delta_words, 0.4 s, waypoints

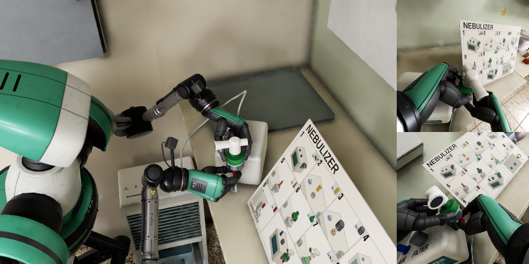R 43 775 764, 66 35 66, 70 1 -71, 2, tips 14 36 124, 16 60 125, 7 45 63, -10 43 56, -22 42 51. L 48 725 774, 1 69 -72, -100 0 -1, 24, tips 16 -19 124, 16 -73 125, 7 -45 63, -10 -44 56, -22 -42 51. Base. Camera 867, -4 64 77, 100 7 0

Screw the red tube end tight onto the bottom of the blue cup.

R right 1 up 2 near 2 ccw 17 close 2t503517494i503482493m500500500r500500500l500500500 L down 4 near 1 tipaway 0 close 15t499471492i503528491m500500500r500501500l500500500 B499500500
